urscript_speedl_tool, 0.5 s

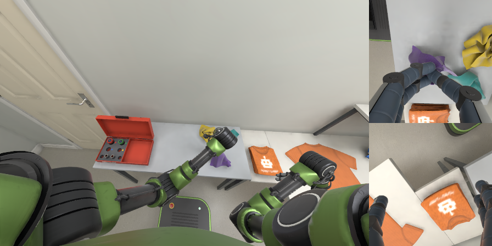R 555 688 114, 0 100 0, -87 0 50, 126, tips 0 -75 146, 12 74 147, -12 74 147. L 187 692 333, 1 100 1, 12 -1 99, 0, tips 0 4 145, 12 -2 146, -12 -5 147. Base. Camera 881, 0 81 59, 100 0 0

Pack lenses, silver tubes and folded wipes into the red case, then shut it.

speedl(in_tool([0.000, 0.000, 0.000, 0.00, 0.00, 0.00]), a=5) # right
rq_move(0) # right
set_thumb([0.000, 0.000, 0.000]) # right
set_index([0.000, 0.000, 0.000]) # right
set_middle([0.000, 0.000, 0.000]) # right
speedl(in_tool([0.096, 0.008, -0.110, 0.00, 0.00, 0.00]), a=5) # left
rq_move(255) # left
set_thumb([0.000, 0.000, 0.000]) # left
set_index([0.000, 0.000, 0.000]) # left
set_middle([0.000, 0.000, 0.000]) # left
set_base([0.000, 0.000, 0.000])
